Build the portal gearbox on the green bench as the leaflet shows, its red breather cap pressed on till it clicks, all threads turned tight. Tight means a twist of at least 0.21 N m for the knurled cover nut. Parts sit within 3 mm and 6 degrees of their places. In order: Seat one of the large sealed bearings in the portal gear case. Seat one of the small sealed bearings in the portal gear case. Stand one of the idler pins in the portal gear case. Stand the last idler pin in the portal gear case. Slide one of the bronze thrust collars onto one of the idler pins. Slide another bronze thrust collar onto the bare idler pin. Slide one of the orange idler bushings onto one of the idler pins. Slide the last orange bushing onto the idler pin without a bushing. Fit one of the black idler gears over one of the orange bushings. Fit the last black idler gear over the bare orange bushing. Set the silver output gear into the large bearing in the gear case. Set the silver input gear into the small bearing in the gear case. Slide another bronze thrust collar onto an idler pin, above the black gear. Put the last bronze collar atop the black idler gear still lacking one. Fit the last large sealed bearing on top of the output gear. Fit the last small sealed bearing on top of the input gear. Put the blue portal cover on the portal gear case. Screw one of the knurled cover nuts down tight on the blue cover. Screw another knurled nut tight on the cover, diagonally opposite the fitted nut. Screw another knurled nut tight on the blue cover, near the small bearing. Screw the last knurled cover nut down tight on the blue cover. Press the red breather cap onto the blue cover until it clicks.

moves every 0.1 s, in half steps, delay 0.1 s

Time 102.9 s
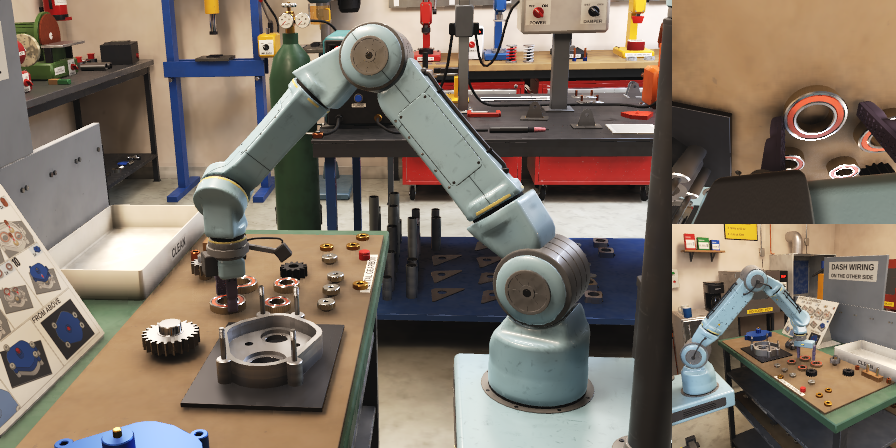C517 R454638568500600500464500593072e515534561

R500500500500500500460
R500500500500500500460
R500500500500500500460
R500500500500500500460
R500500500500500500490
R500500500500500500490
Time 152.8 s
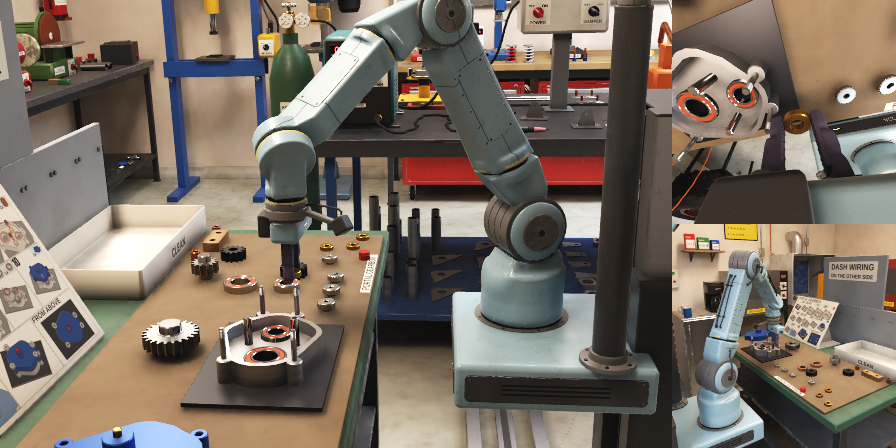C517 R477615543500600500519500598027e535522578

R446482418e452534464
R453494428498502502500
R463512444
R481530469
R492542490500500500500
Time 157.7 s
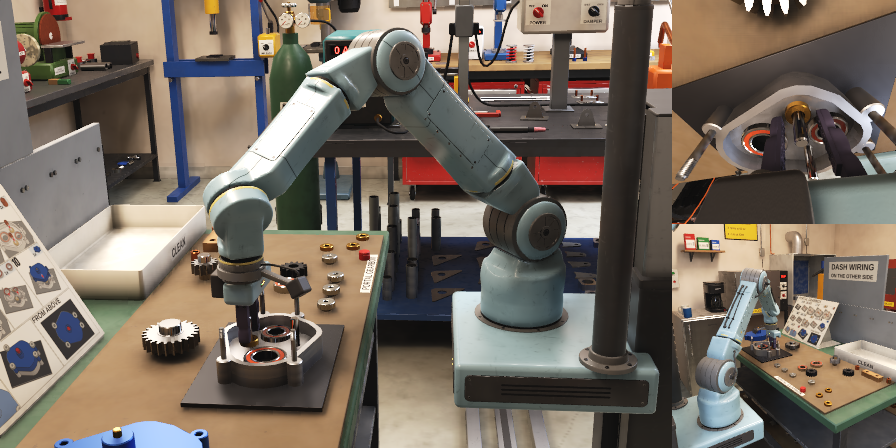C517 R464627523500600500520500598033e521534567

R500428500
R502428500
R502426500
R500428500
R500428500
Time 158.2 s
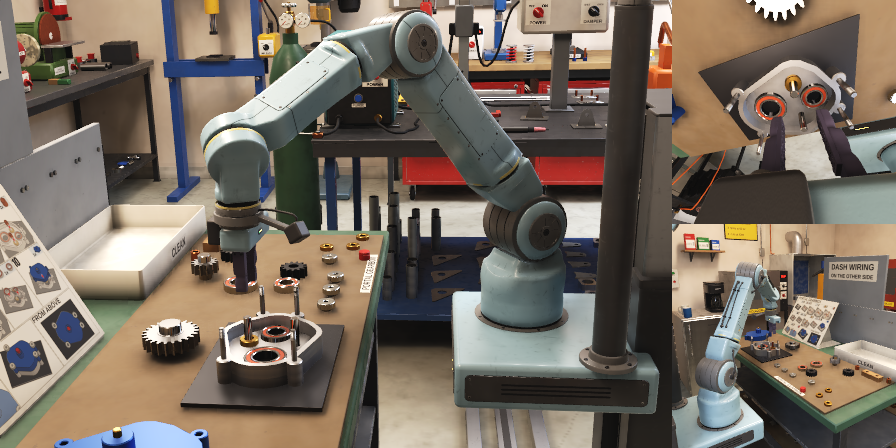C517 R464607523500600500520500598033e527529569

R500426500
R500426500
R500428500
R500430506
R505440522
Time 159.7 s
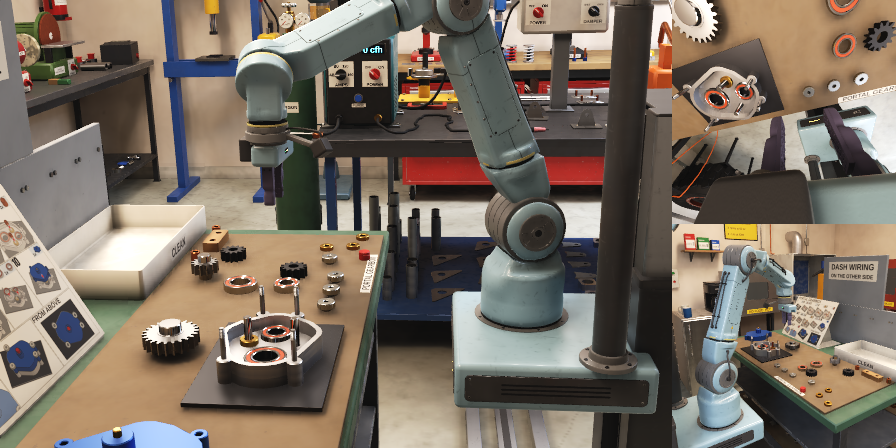C517 R474592567500600500518500598040e549515590

R521538599
R521538597
R520538595
R523538597502498500500
R523538599
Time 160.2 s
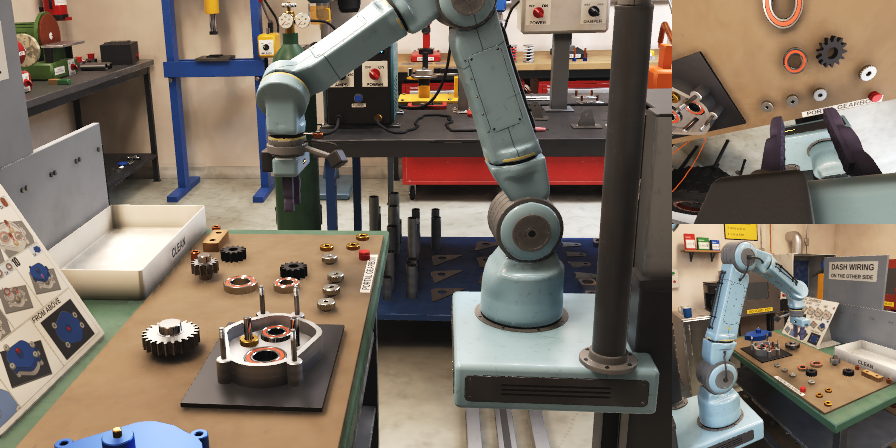C517 R480603593500600499517501598040e552513597

R521536597
R521536597
R523538599500498500500
R523540597
R521538597
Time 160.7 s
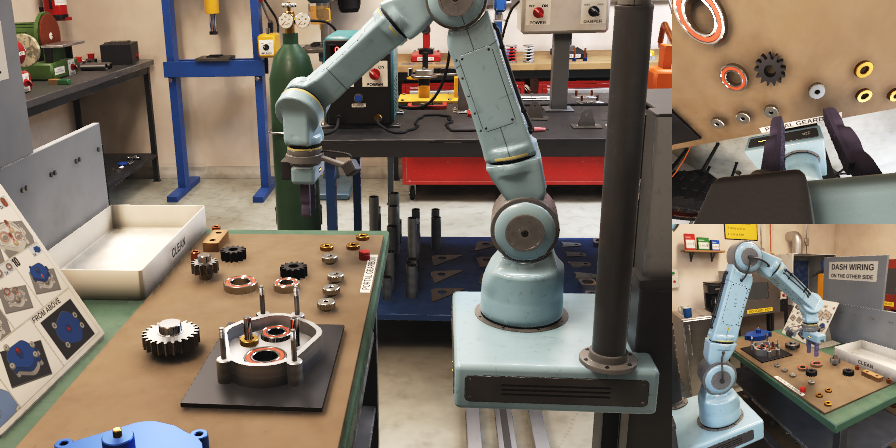C517 R486613620500600499516501599040e550515604

R520538595502500500500
R520538587502498500500
R518542575
R510546548
R503548518
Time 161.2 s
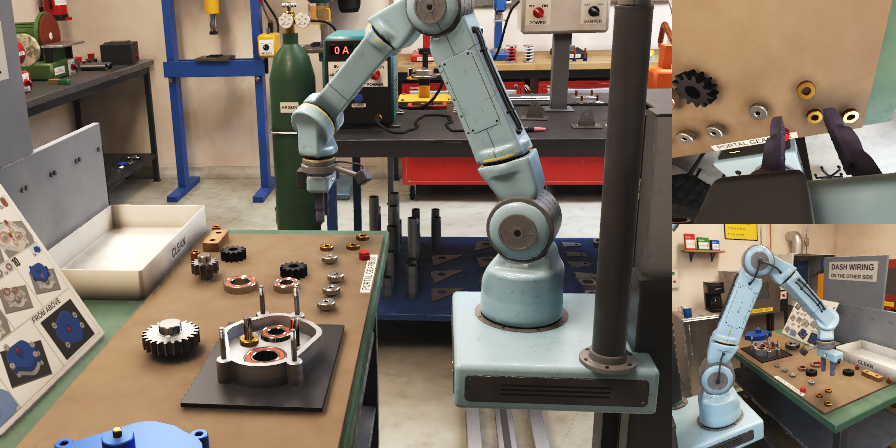C517 R491624644500600500515500599040e543519614

R500536502
R500520500
R500508500
hold
hold
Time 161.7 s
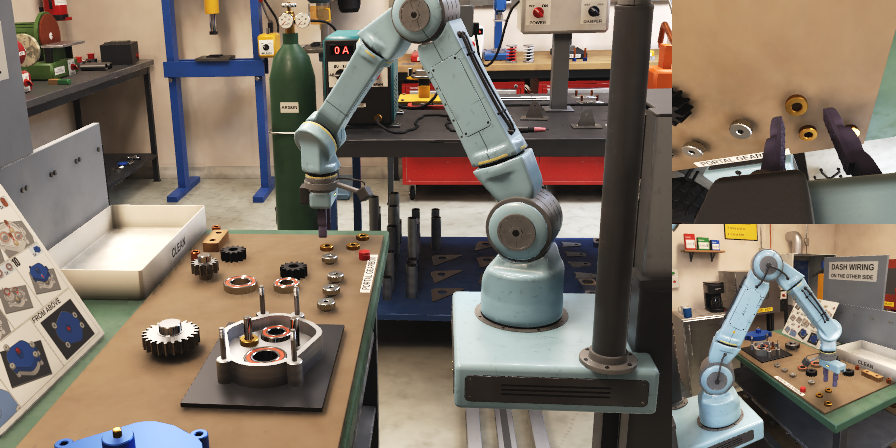C517 R491631645500600500515500599040e539520616

R502518498
R504534496
R504536498
R502526502
R500518504
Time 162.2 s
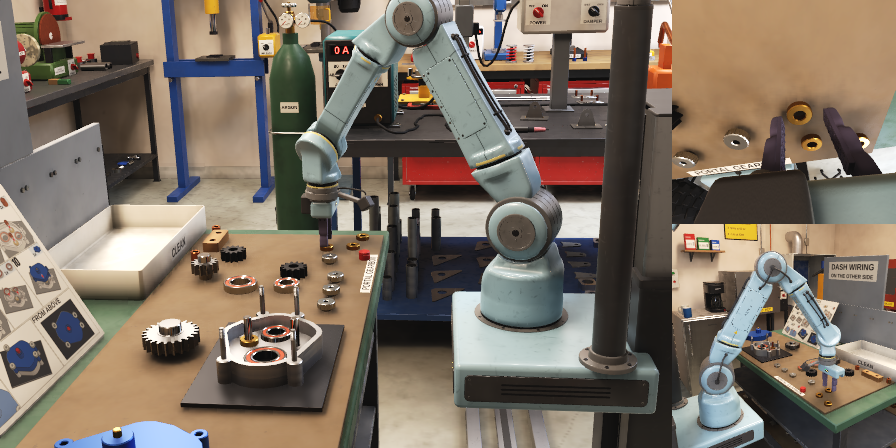C517 R492637644500600500515500599040e536523618

R500510504
hold
R500500502
R500500500500500500460
R500500500
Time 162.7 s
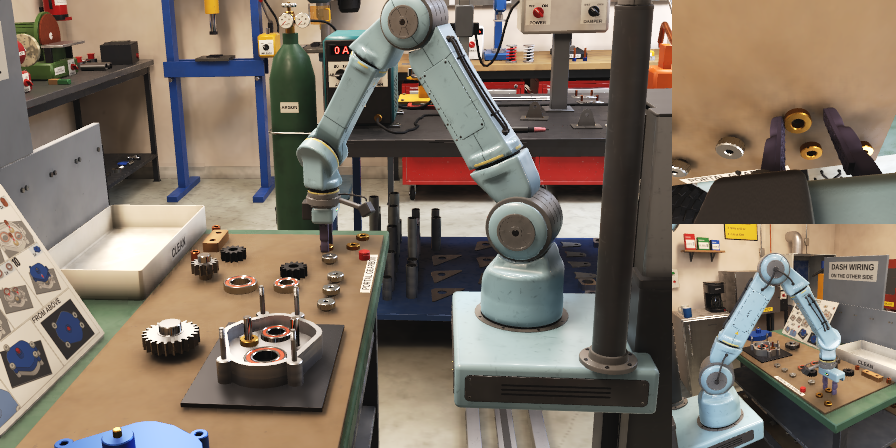C517 R492639645500600500515500599040e535523619

hold
hold
hold
hold
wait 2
R500472496
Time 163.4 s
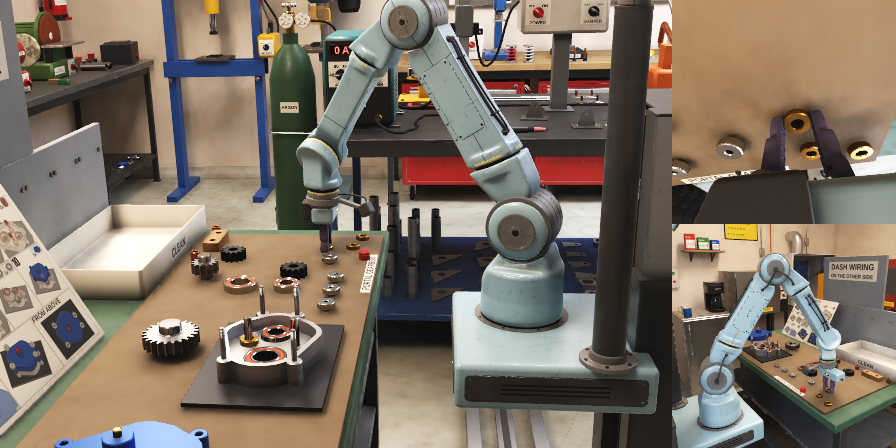C517 R492639645500600500515500599026e535523619

R500444490
R499436472
R496448452
R495464426
R494478406500498500500
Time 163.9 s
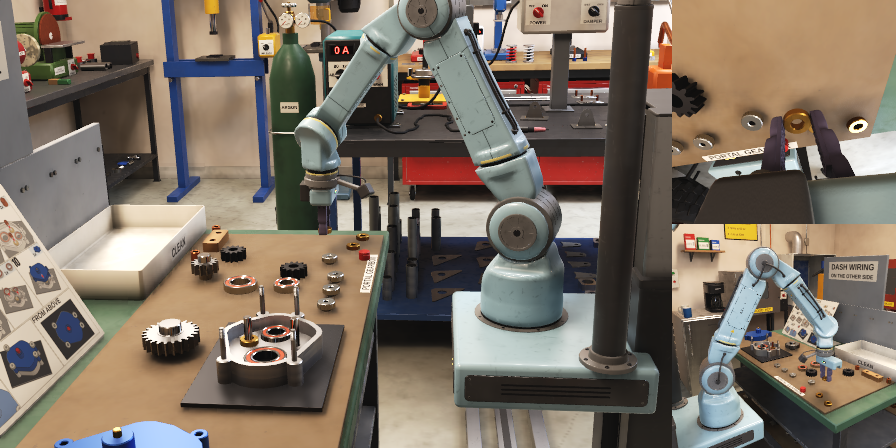C517 R491626637500600500515500599026e544517610

R491484394
R491486392498498500500
R491488390498498500500
R491488392
R491486392500498500500
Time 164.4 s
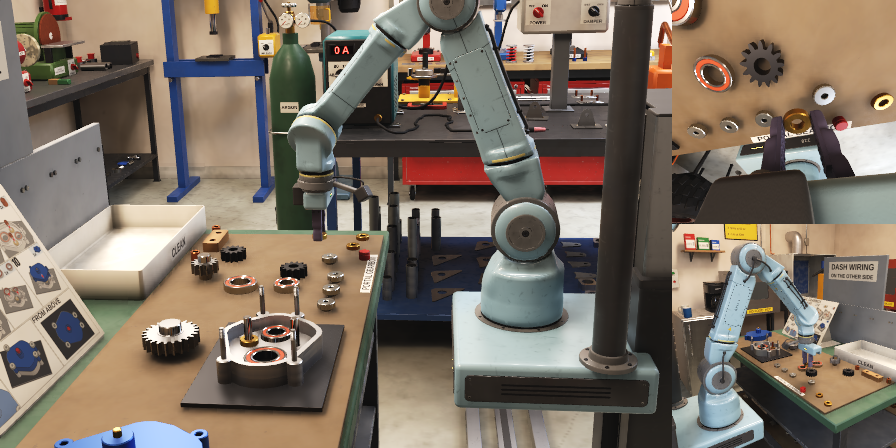C517 R489622608500600500513500599026e548515599

R491486390500496500500
R491488392
R491488392498498500500
R491488394
R491488392498498500500
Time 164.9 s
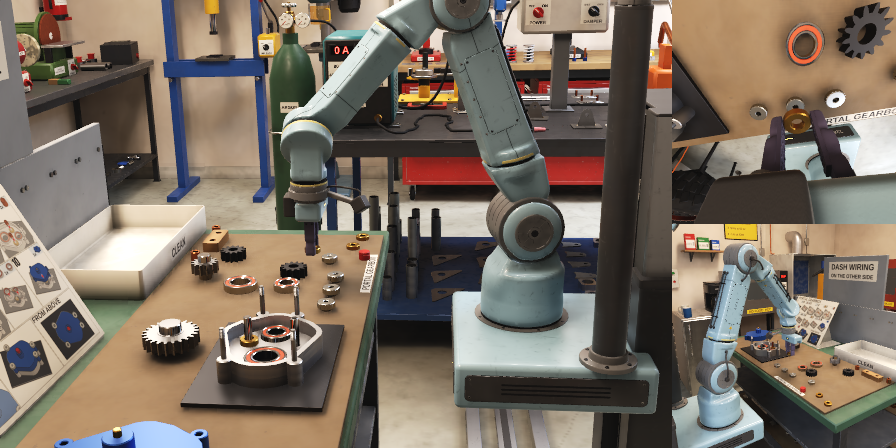C517 R487619578500600500511500599026e548515590

R491488394
R491486394500498500500
R491486392500496500500
R493486392
R493488394
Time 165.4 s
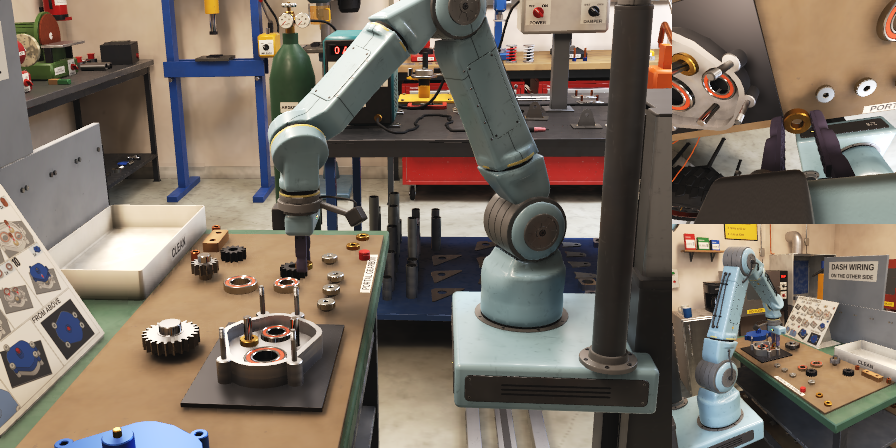C517 R484615549500600500509500600026e543518580

R491488394498498500500
R491492400
R494500412500498500500
R495524446
R497542476
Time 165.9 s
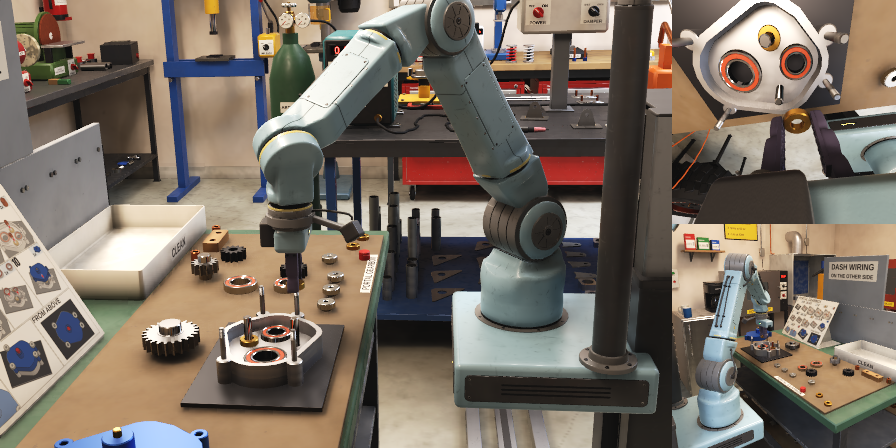C517 R482614523500600500507500600026e536524568

R498536496
R500522500e486508503
Re492504504
hold
R500500500
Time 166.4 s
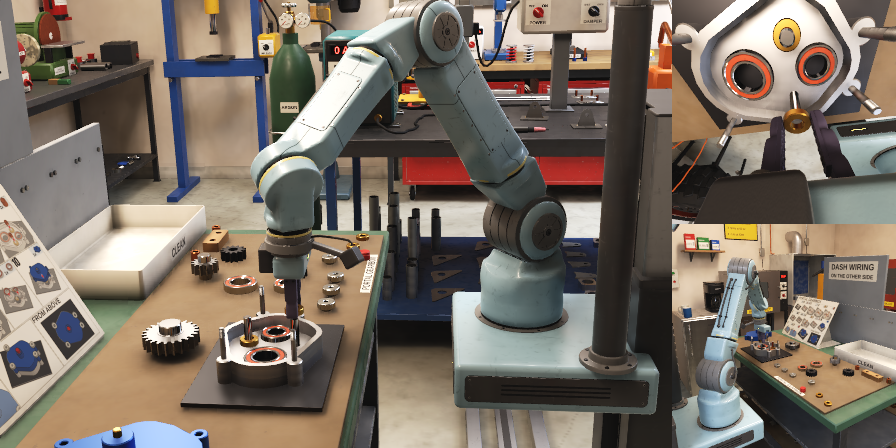C517 R482621521500600500507500600026e533526567

hold
hold
hold
R502500500
R502502500
R502506500
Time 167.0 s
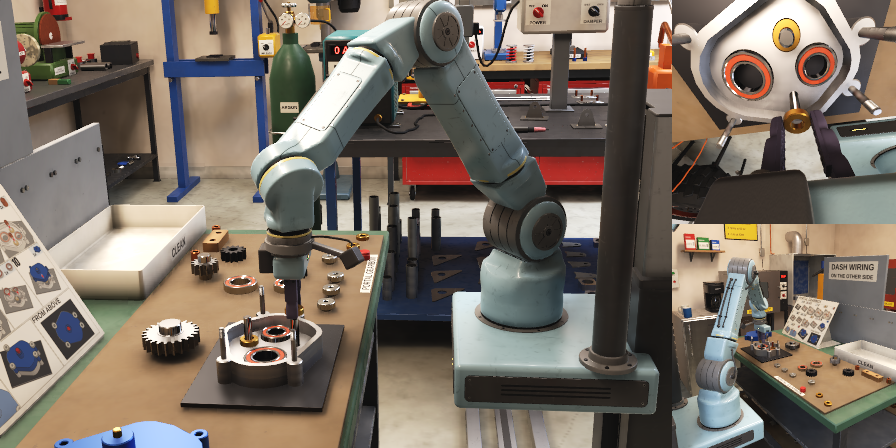C517 R482621521500600500507500600026e533526567

R502510500
R500510500
R500510500
R500510500
R500512500
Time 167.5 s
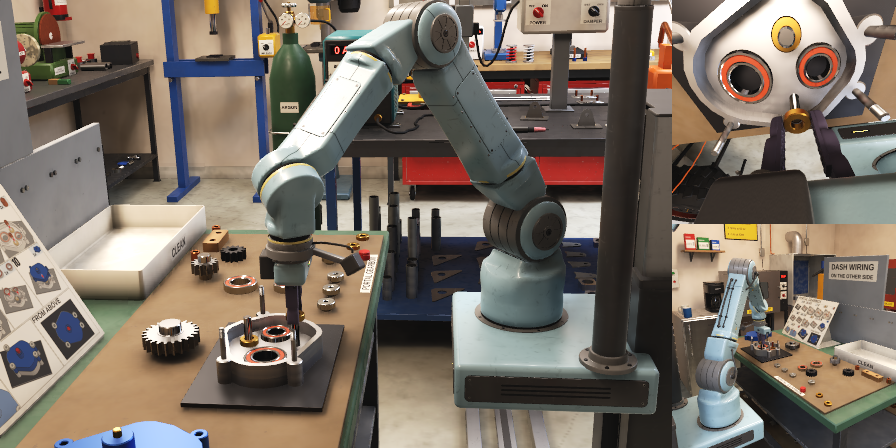C517 R482624521500600500507500600026e532526567

R500510500
R500510500
R500510500
R500510500
R500510500
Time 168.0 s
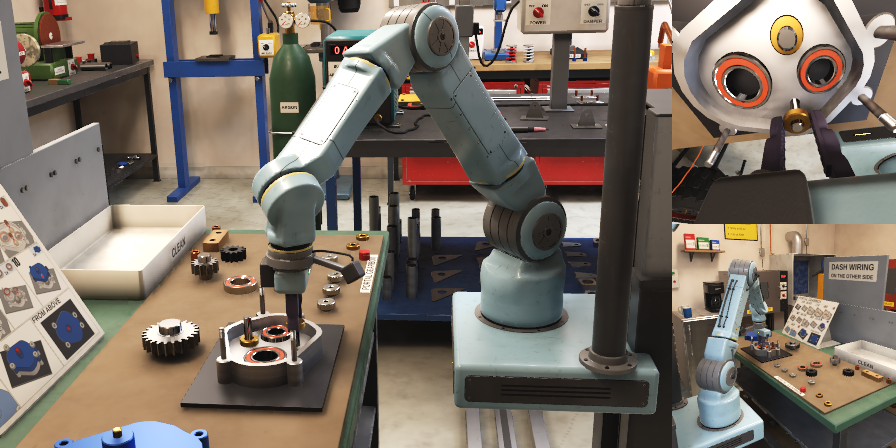C517 R482627521500600500507500600026e531527566

R500510500
R500512500
R500512500
R500510500
R500510500
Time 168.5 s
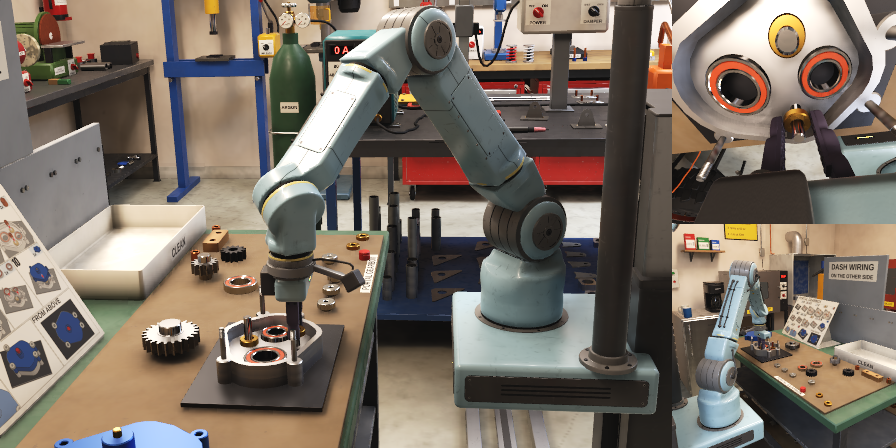C517 R482630521500600500507500600026e530528565

R500510500
R500510500
R500510500
R502510500
R502510500
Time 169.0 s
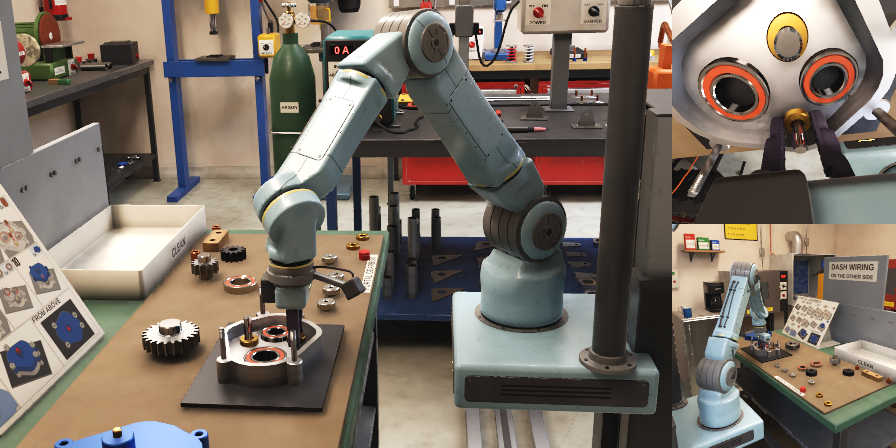C517 R482632521500600500507500600026e529529564

R500510500
R500508500
hold
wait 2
R500502500498500500510
R500502500498500500506
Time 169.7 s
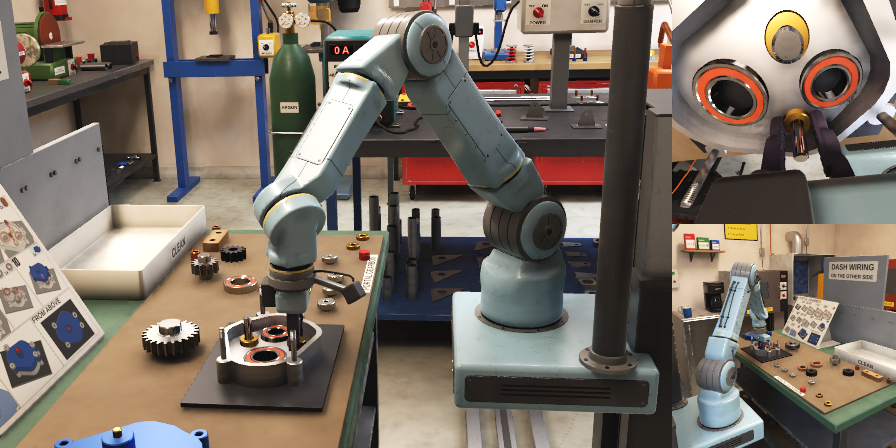C517 R482633521500600500507500600027e528530564

hold
hold
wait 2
R500494498
R500482496
R500458498
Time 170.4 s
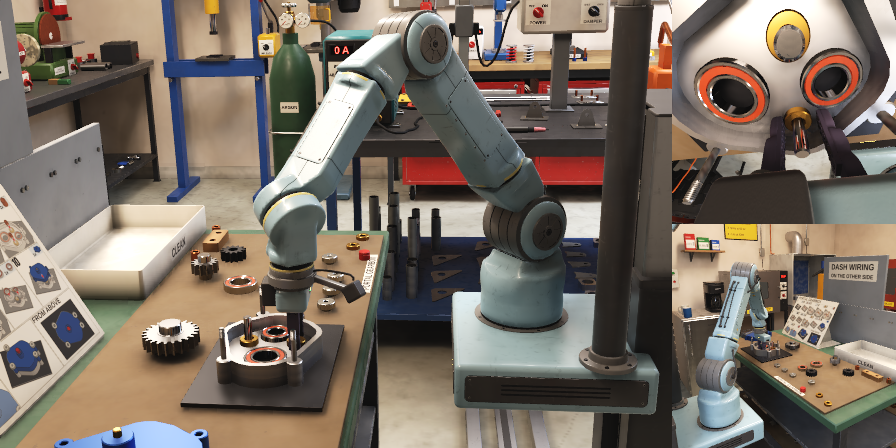C517 R482632521500600500507500600033e529529564

R500438500
R500426500500500500500
R500426500
R500426500
R500426500
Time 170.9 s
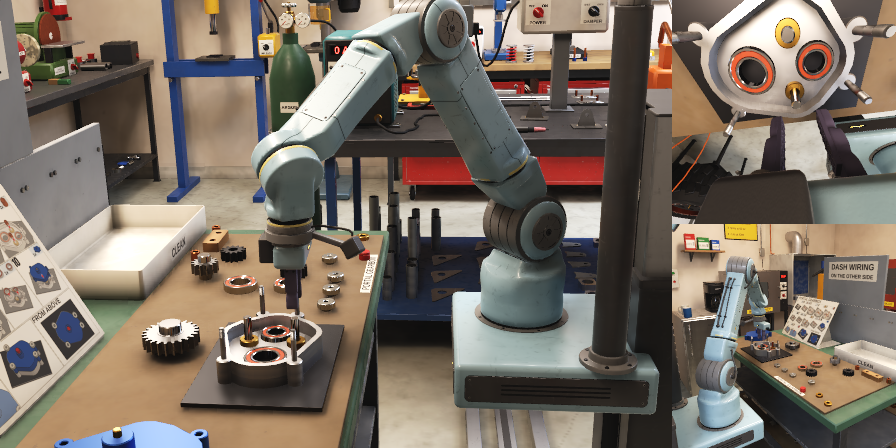C517 R482613521500600500507500600033e537523569

R500426500
R500428500
R500426500
R500428502
R500428502
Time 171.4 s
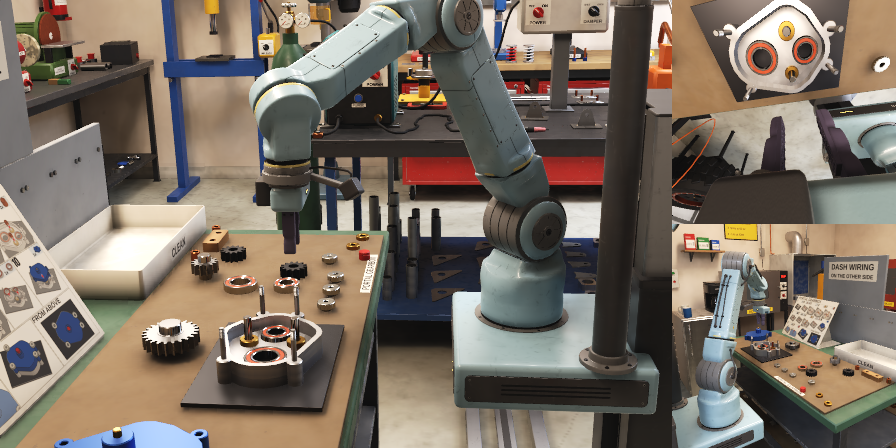C517 R482592521500600500507500600033e543520572

R498430506
R489442523
R478456543
R467488566
R458518582
